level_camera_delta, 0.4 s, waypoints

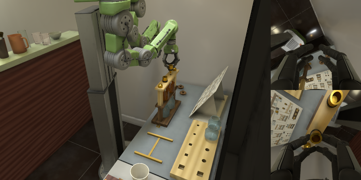R 203 561 1250, 0 100 0, -100 0 -3, 24, tips 19 -19 146, 18 21 146, -18 6 141, -18 -6 141. L 130 631 1617, 0 100 0, 82 0 57, 14, tips 18 15 147, 18 -15 147, -18 -15 146, -18 15 146. Base. Camera 878, -3 51 86, 100 6 0

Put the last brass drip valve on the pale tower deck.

R500510499500501500486t500517493i500476490m500493497r500507497 L500500500500502500500t500500500i500500500m500499500r500500500 B500500500
